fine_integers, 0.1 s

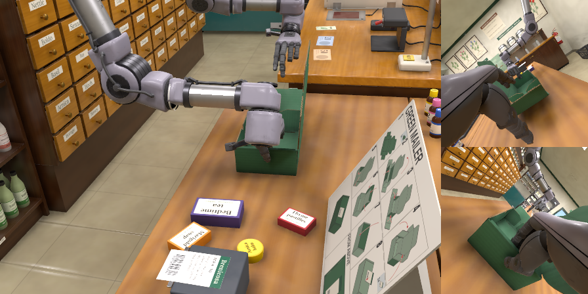R 442 -100 905, 9 37 -92, -25 91 34, 12, tips 15 22 123, 21 50 125, 5 48 124, -12 43 55, -28 40 51. L 423 299 967, 0 -52 -85, -1 85 -52, 96, tips 15 12 123, 26 -106 124, 5 -106 125, -11 -40 66, -27 -38 60. Base. Camera 622 -1111 1504, -25 83 -49, 97 25 -6
44215,-9992,90512,-3475,29357,5548,1168,1540,2240,12345,2069,5047,12536,500,4770,12380,-1176,4265,5545,-2770,3998,5132,42290,29865,96680,121,-30231,8494,9600,1488,1236,12295,2595,-10570,12434,500,-10635,12511,-1128,-3970,6575,-2708,-3780,5952,0,0,0

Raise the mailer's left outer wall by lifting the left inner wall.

44134,-9948,90491,-3467,29360,5571,3294,1539,1679,12401,2273,7080,12367,500,6548,12487,-1175,4154,6065,-2768,3889,5546,42280,29886,96698,123,-30225,8493,9600,1511,1192,12306,2565,-10573,12454,500,-10551,12518,-1147,-3968,6584,-2717,-3777,5961,-17,-5,-2
